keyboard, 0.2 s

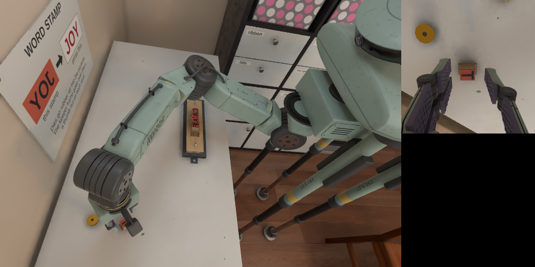R -91 594 153, 0 100 1, 76 0 65, 44. Base. Camera 658, 15 80 58, 98 -18 0

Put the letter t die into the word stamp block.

-
